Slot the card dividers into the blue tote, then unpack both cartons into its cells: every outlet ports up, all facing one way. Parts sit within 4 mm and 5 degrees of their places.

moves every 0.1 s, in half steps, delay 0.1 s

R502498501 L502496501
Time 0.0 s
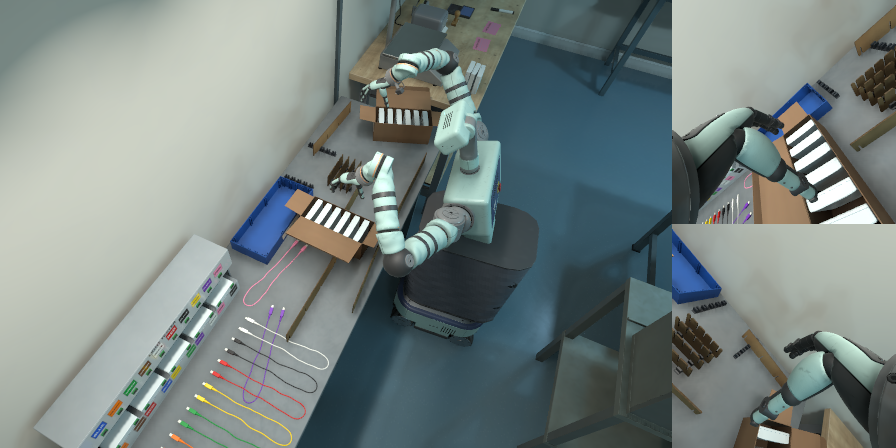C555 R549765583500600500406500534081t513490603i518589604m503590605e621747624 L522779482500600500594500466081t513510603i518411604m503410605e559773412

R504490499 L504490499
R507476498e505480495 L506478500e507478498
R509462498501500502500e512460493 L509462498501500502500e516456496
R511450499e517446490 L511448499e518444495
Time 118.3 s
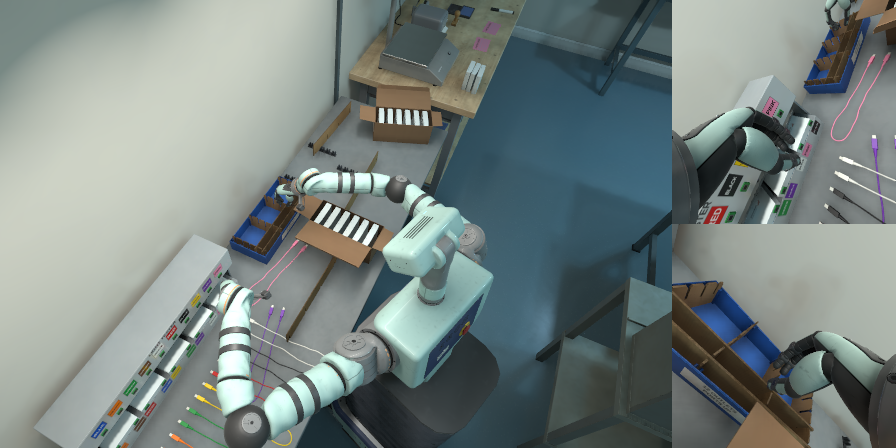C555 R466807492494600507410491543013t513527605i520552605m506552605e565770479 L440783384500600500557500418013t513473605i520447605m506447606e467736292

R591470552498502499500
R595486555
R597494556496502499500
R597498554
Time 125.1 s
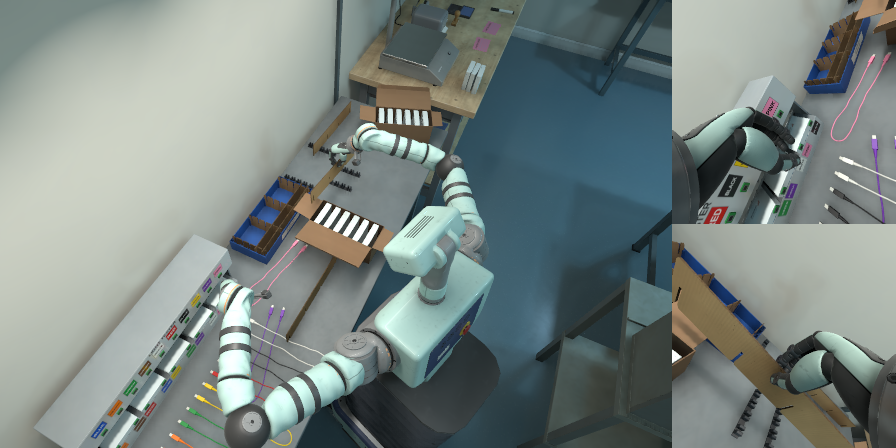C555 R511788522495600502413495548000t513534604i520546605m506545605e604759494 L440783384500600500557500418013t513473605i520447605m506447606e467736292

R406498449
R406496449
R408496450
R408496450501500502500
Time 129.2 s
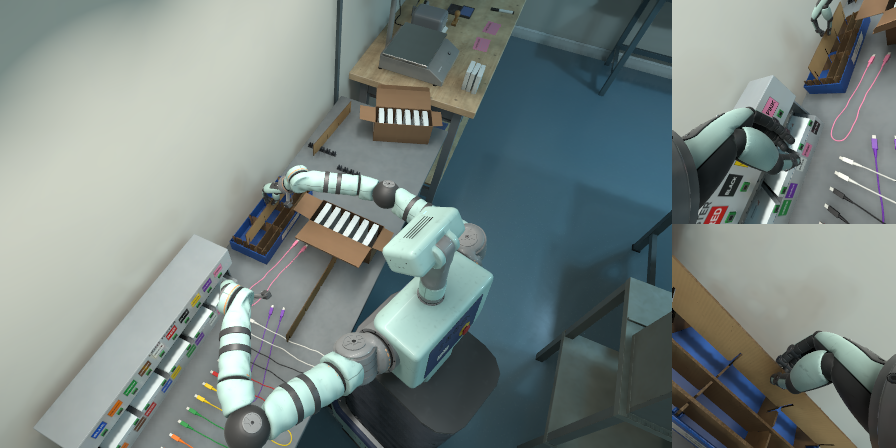C555 R454807492490599503409490540000t513534604i520545605m506545605e553766471 L440783384500600500557500418013t513473605i520447605m506447606e467737292

R504514499
R504514499
R504514499
R504512499
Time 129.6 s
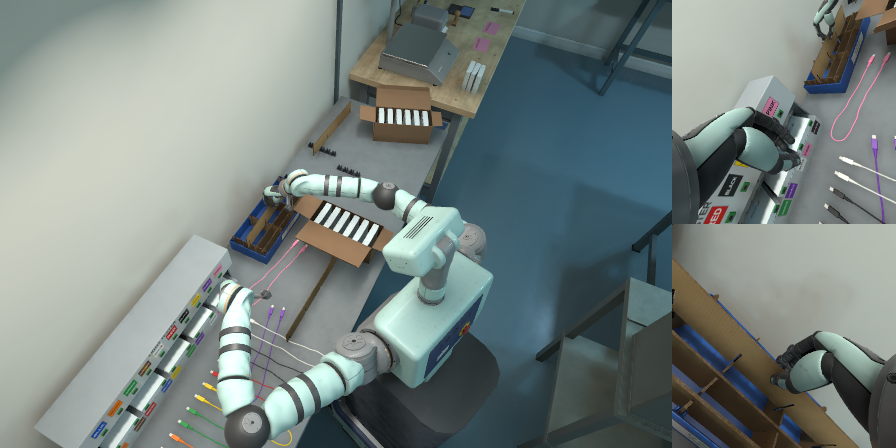C555 R454810492489599503409489540000t513534604i520545605m506545605e554769471 L440783384500600500557500418013t513473605i520447605m506447606e467737292

R504510499
R504510499
hold
hold
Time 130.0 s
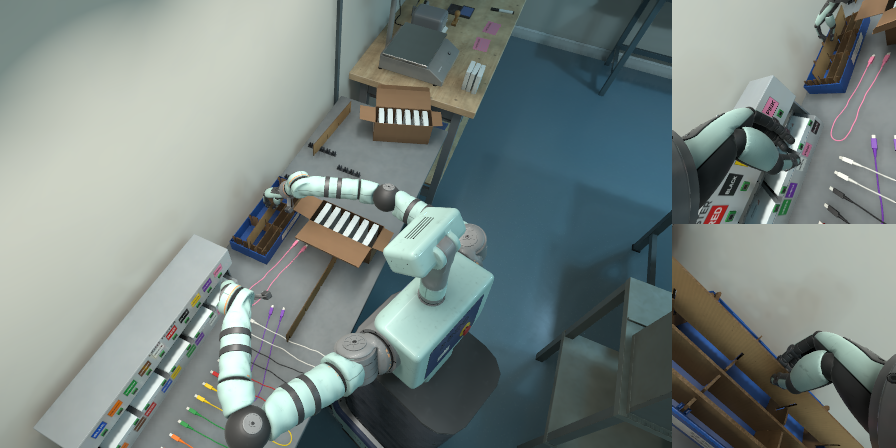C555 R454812492489599504409488540000t513534604i520545605m506545605e554770470 L440782384500600500557500418013t513473605i520447605m506447606e467737292

hold
hold
R504492499
R504480499
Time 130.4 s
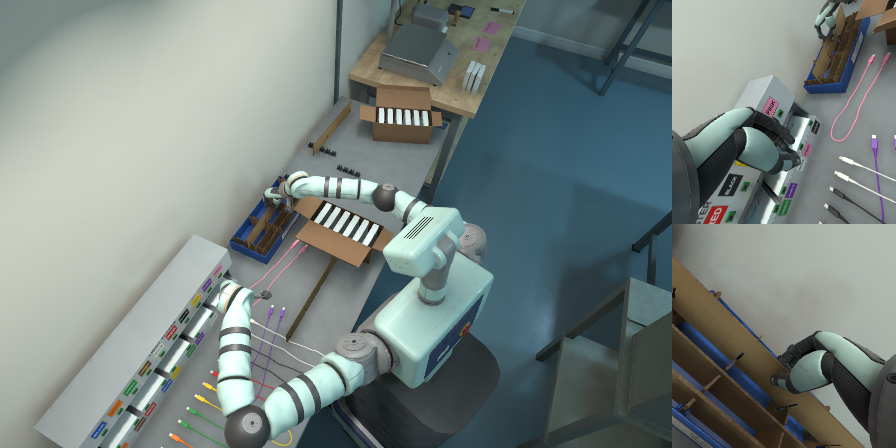C555 R454812492489599504409489540000t513534604i520545605m506545605e554770470 L440783384500600500557500418013t513473605i520447605m506447606e467737292

R504472501
R504472499
R505480497
R504490499
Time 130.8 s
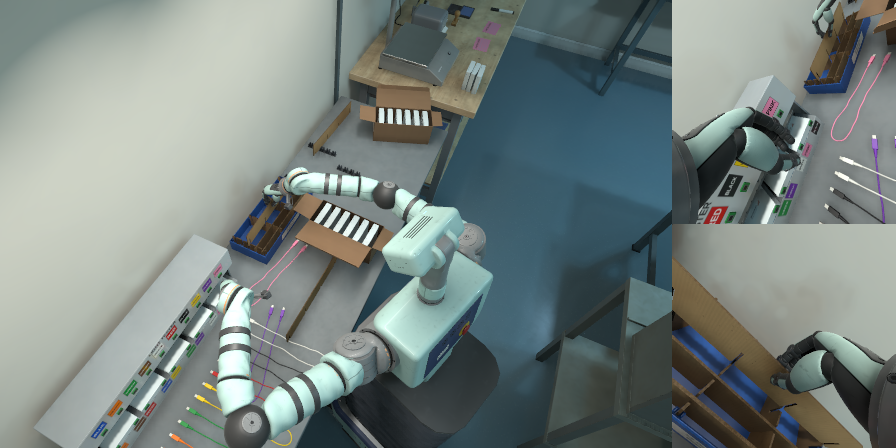C555 R454808492489599503409489540000t512534604i520545605m506545605e554768471 L440783384500600500557500418013t513473605i520447605m506447606e467737292

hold
hold
hold
hold
R504496499501502498500
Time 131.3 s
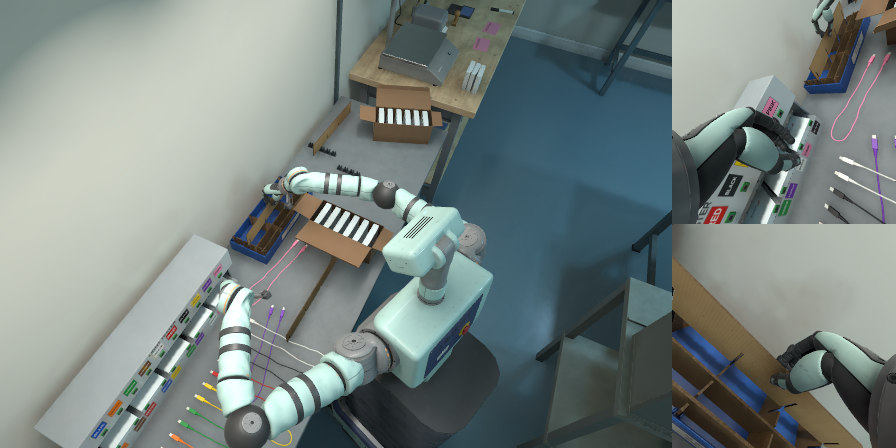C555 R454808492489599503409489540000t512534604i520545605m506545605e554767471 L440783384500600500557500418013t513473605i520447605m506447606e467737292

R502498499501504496500
R502502499499504496500
R502506499499504498500
R504510499
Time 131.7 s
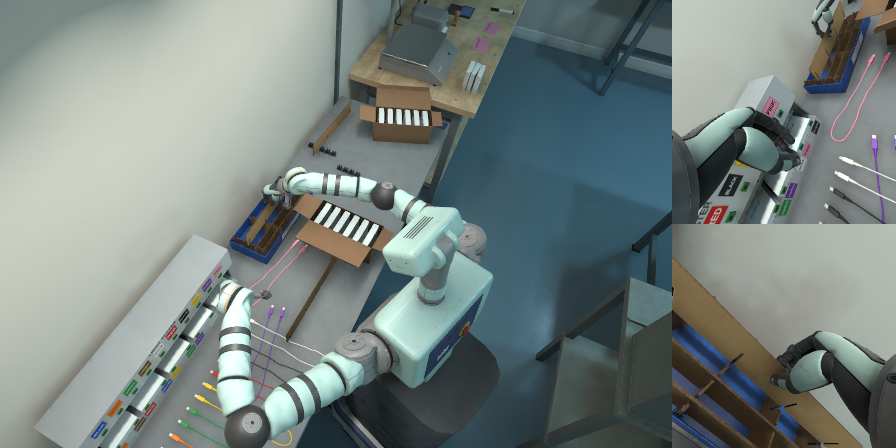C555 R454809492492600503410491543000t512534604i520545605m506545605e552767469 L440783384500600500557500418013t513473605i520447605m506447606e467737292

R504514499
R504514499
R504514499
R504512499
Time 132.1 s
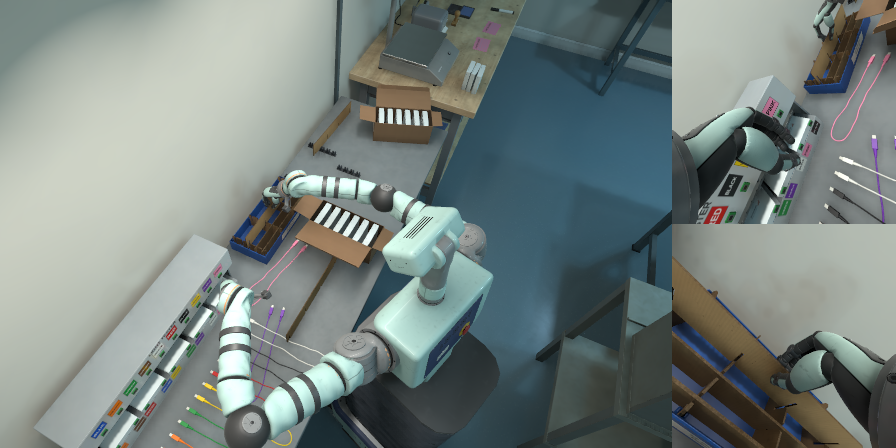C555 R454812492492600503410491543000t512534604i520545605m506545605e552769469 L440783384500600500557500418013t513473605i520447605m506447606e467737292

R504510499
hold
hold
R505496497
